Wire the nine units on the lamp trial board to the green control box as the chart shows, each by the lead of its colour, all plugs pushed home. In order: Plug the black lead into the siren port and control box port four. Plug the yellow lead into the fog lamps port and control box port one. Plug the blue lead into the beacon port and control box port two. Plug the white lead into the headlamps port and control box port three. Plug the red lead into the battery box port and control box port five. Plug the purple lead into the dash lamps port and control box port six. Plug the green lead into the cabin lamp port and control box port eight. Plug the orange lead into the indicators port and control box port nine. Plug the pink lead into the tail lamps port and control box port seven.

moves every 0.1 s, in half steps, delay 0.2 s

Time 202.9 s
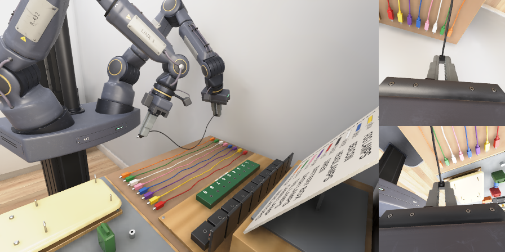C520 R470558389462591482543500410011e435459376 L538558457521591537413500549011e482456477

R556456494510526472500 L527456449474482510500
R560458492510526472500 L529458445472482511500
R560462492507524471500 L529462445472482511500
R561464491506526469500 L533464443471482509500
R560468492504524470500 L532468441472482507500e529528498
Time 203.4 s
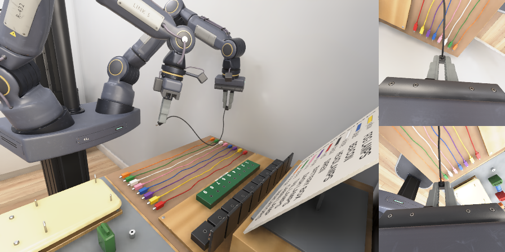C520 R485547387483599497520500402011e428454371 L545546443506599516406500534011e484458479

R561470491501524470500 L533470440471482505500
R563472490501524470500 L536474441469482506500
R565474489500524468500 L536476441469484506500
R567476488499524469500 L537476438471484505500
R568476487496524468500 L540476437470482503500
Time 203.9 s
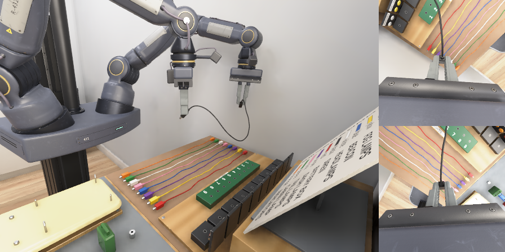C520 R502539385510600500498500400011e425451370 L555539428498599490402500518011e491465478

R570480486496524468500 L539480435469482501500
R570482486494524469500 L542482436468484500500
R572484485494524469500 L543484433468484500500
R575486483492524470500 L545486432470482499500
R581488481490524469500 L546490426470482499500
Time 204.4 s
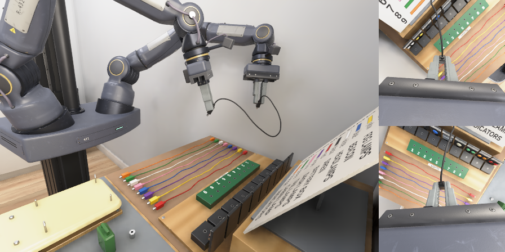C520 R521534381536593491476500403011e426452375 L566534412499593463400500503011e498473474

R587494479488524470500 L549494423469482497500
R591502479488524470500 L549502420469484497500
R595516482487522473500 L549514420470484496500
R592534485488520475500 L544534423474486494500
R558562507489516481500 L515560453481488495500
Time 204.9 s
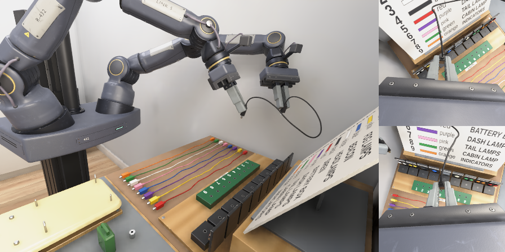C520 R544533376554580473456500410011e436459386 L579533392507579440401499488011e504486466

R518584529493510488500 L482582487488492495500
R484594541496504493500 L461590520494496497500
R470598537 L458596528
R473604526 L464604522
R482606517 L475606514
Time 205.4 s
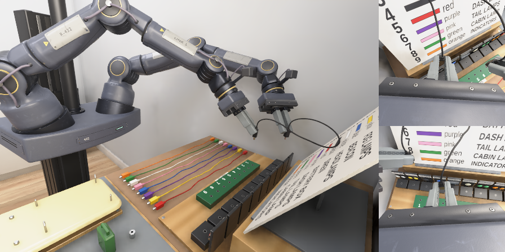C520 R552552381560571463447500415011e447474402 L579552386514571431402500480011e507493469

R488600511 L486598508
R492588507 L490586503
R494568501 L492566502500500500500
R496544500 L496544500
R497520499 L496522502
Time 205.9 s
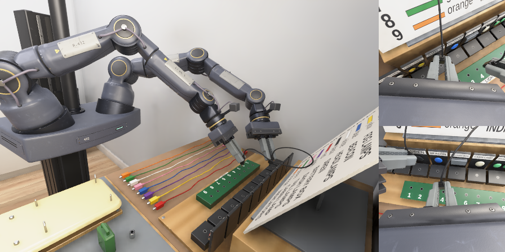C520 R549578385560571463447500415011e451488413 L574578389514571431402500481011e510503475

hold
R497498499
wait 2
R497502499 L497500499
R496506500 L497502499
R496510497 L497506499
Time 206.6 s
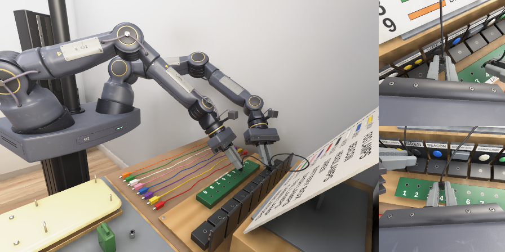C520 R549582385560571463447500415011e452492414 L574582389514571431402500481011e511507475

R497510499 L497508499
R497514499 L497512499
R497518499 L496516500
R497524499 L496524500
R497528499 L497528499
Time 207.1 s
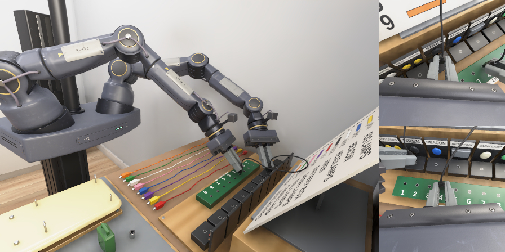C520 R549584385560571463447500415011e452494415 L574584389514570430402500481011e511508475

R497528499 L497526499
L497520499
hold
hold
R497510499 L497508499
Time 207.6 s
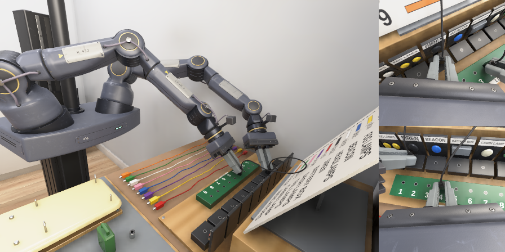C520 R549586385561569462447500415011e453497416 L574586389514569429402500481011e511511475

R497502499502500504510 L497500499505500502510
R496500500502500504505 L497500499504500500505
hold
hold
hold
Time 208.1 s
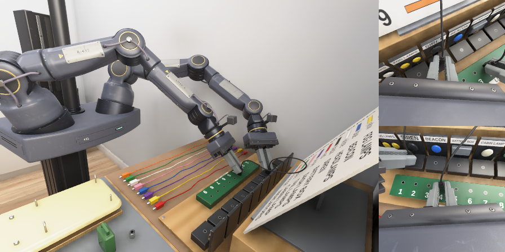C520 R549586385560570462447500415016e453496415 L574586389514570430402500481015e511510474

R492494502 L496494505500500500500
R487494505 L495492512
R482490508 L494488517
R479482512 L491480521
R472464511502496504500 L489464526504502500500
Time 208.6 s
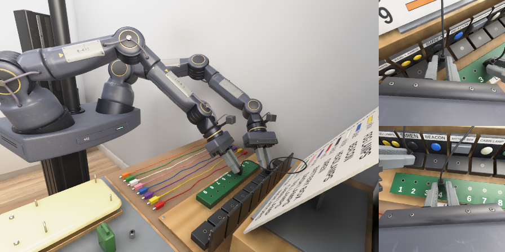C520 R548586386560571463447500415016e452495416 L574586391514571431402500480016e511509476

R464450506504492507500 L489450529508506502500
R460448494508486514500 L488448527517512502500
R459456484512480521500 L489454526525516504500
R461462476512476525500 L493462524528516505500
R463466475511476528500 L493466524529516502500
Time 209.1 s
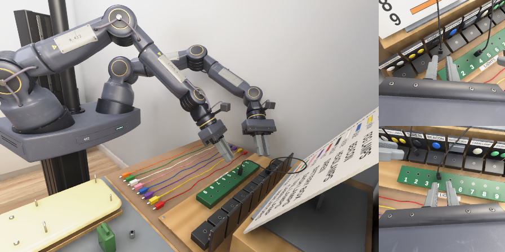C520 R540576387557576470454500411016e448481413 L572576398509576436401501486016e509500479

R464468476511476528500 L491470525529518502500
R463472475511474528500 L493470524530518500500
R463476475508474527500 L493476524530518500500
R463478475507474528500 L493478524530518500500
R461480476505474529500 L494482526530518500500
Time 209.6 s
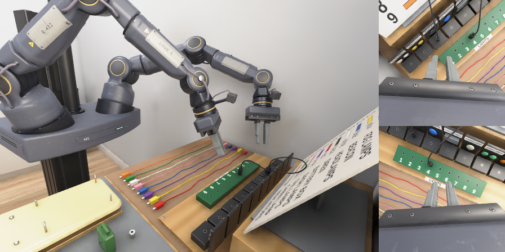C520 R531568381542590489475500403016e444468380 L571568404500590457400501502016e507492470

R463484475505476529500 L494484526529516498500
R460488477503476530500 L492486527529518495500
R461490478502476529500e505522463 L491488525529518495500
R461492478500474530500 L493492529528518493500
R460496477499474530500 L493496529530518492500
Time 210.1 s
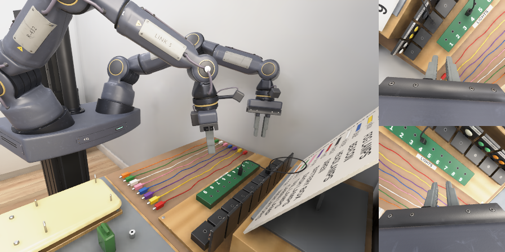C520 R521564375518598499497500400016e442469364 L570564411497598482402500518016e506490462

R459502479496476530500 L491498530530518492500
R458504478495476528500 L491502530527518492500
R458506478495476528500 L492506532526516490500
R457508480493476529500 L492508532528516489500
R460510481490476528500 L491508530528518489500
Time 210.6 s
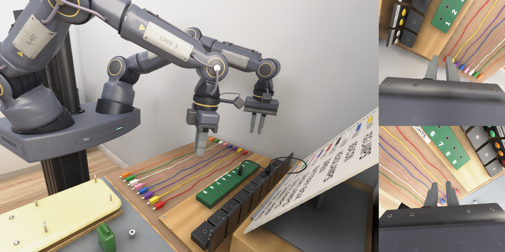C520 R511564369492600499520500402016e443474360 L569564419503600508406500533016e503486456

R457512480490474528500 L492510532528518489500
R457516480489474526500 L492514532525518488500
R459518479487476526500 L491518530525518486500e493490492
R458522482487476526500 L490520531526518485500
R457524480485474527500 L491524533525518484500
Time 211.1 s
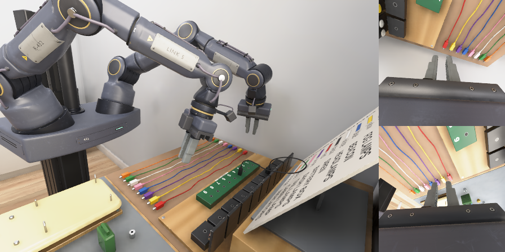C520 R501568364470594486541500409016e447479362 L567567427516594530412500548016e500481453

R457528480484474525500 L491526530524516485500
R455532481483474523500 L491532533523516483500
R458538482482476521500 L491538530523518483500
R459546484482476521500 L491546530523518483500
R464556484483480519500 L491554525521514484500
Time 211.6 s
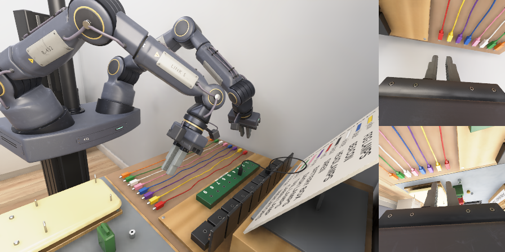C520 R490575359455582466561500421016e451483367 L566575435535582545421500561016e497478449

R472558486487484514500 L494556522516510487500
R482550492491490509500 L495548512509508491500
R490538499496494505500 L495536507504504495500
R496518500 L496518502
R497506499
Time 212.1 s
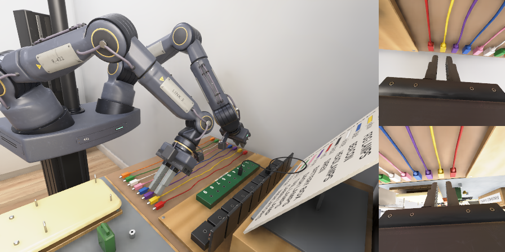C520 R483589356450571450572501430016e456492372 L565588441549571551428500569016e497484440

hold
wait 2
R498500501 L498500501
R498504501 L498502501
R498508501 L498506501
R497510499 L499508498
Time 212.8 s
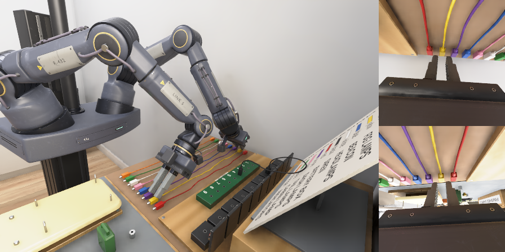C520 R483591356451571449572500431016e457494373 L565590441549571551428500569016e497486439

R497510499 L497510499
R499510498 L497510499
R500510500 L498510501
R498510501 L498510501
R497508499 L497506499
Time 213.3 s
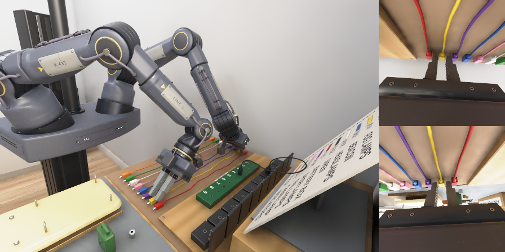C520 R483593356451571449572500431016e457496373 L565593441549571551428500569016e498488439

R497502499 L497502499
hold
R497500499499500498484 L498498501500500500484
hold
hold
hold
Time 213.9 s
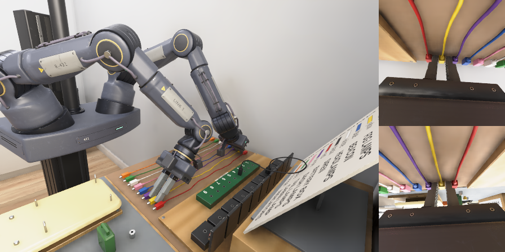C520 R483595356451571449572500431016e458497373 L565594441549571551428500569015e498489438

L497498499
hold
hold
hold
R500486500502500499500 L499484498
R501468502 L499468498498498501500
